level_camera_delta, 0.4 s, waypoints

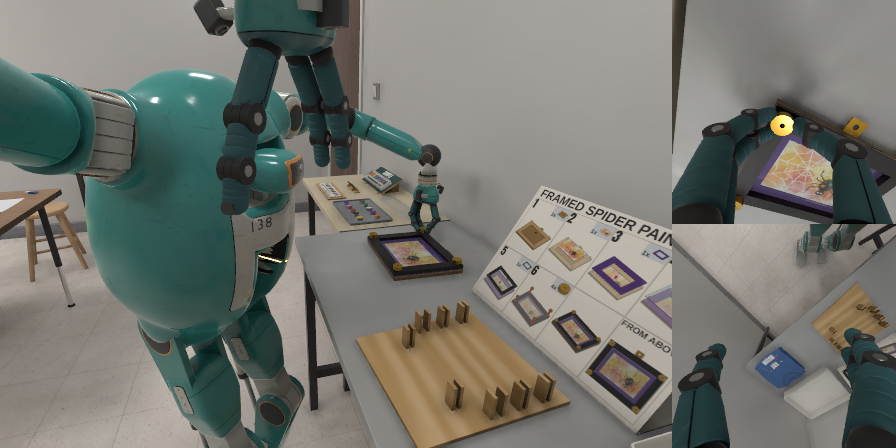R -35 69 301, 0 100 0, 42 0 91, 126, tips 0 -75 146, 12 74 147, -12 74 147. L 286 460 1127, 1 100 -3, 59 -3 -80, 17, tips 0 17 145, 12 -16 146, -12 -16 146. Base. Camera 1264, 0 37 93, 100 1 0

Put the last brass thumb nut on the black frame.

R500500500i500500500m500500500 L501501500500582498485t500489496i500508497m500507498 B500500500
